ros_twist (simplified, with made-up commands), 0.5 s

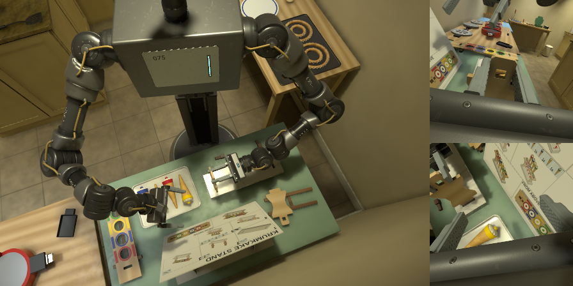R 507 -69 212, 7 70 -71, 100 -9 0, 110. L 387 53 169, 26 -97 0, -97 -26 0, 33. Base. Camera 642 72 1149, -37 0 -93, 8 100 -3

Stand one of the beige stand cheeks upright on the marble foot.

right_twist: {linear: {x: 0.000, y: 0.000, z: 0.000}, angular: {x: 0.00, y: 0.00, z: 0.00}}
right_gripper: {position: 0.110}
left_twist: {linear: {x: -0.002, y: 0.000, z: -0.012}, angular: {x: 0.00, y: 0.00, z: 0.00}}
left_gripper: {position: 0.000}
cmd_vel: {linear: {x: 0.000, y: 0.000}, angular: {z: 0.000}}
